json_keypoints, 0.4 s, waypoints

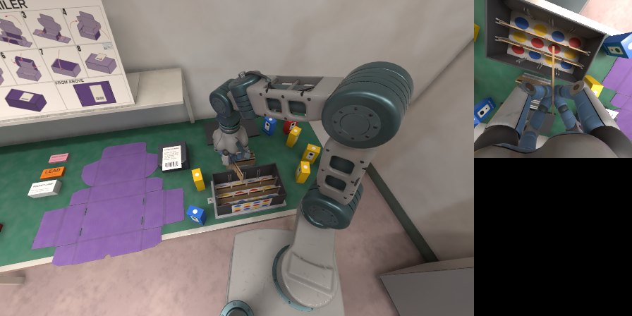R 391 235 176, 1 0 -100, 17 99 0, 3, tips 0 -11 156, 11 0 157, 0 11 157, -11 0 157. Base. Head 6 56. Camera 11 171 743, 56 6 -83, 11 -99 0
{"arm": {"points": [390.1, 234.9, 296.2, 388.8, 223.3, 176.2, 392.8, 246.3, 176.3], "thumb": [0.0, -11.1, 156.3], "index": [11.4, 0.0, 156.7], "middle": [0.0, 11.2, 156.8], "ring": [-11.3, 0.0, 156.6]}, "base": [0.0, 0.0, 0.000], "head": [0.113, 0.976]}

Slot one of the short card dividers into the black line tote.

{"arm": {"points": [337.9, 230.5, 287.1, 333.0, 221.8, 167.1, 342.3, 239.6, 167.1], "thumb": [0.0, 4.5, 146.7], "index": [-12.5, 0.0, 140.8], "middle": [0.0, -13.6, 139.7], "ring": [12.5, 0.0, 140.5]}}
